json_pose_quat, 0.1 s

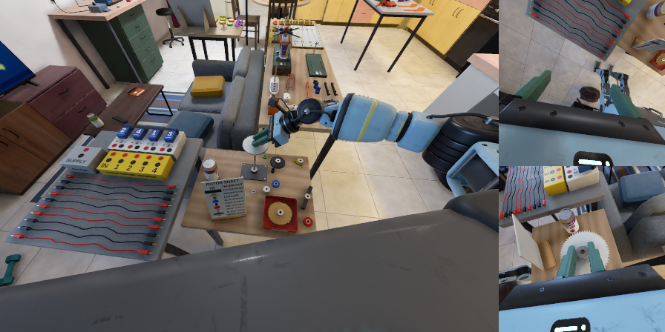R 580 -105 212, 21 71 -67, 96 -29 -1, 23. L 309 430 510, 0 0 -100, 0 -100 0, 110. Base. Head -9 55. Camera 171 -12 652, 56 -9 -82, -16 -99 0
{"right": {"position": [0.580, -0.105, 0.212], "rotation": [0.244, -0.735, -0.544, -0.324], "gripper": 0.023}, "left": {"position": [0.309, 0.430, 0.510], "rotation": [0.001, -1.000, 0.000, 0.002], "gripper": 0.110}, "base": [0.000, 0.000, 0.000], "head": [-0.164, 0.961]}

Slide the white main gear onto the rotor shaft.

{"right": {"position": [0.579, -0.104, 0.205], "gripper": 0.010}}
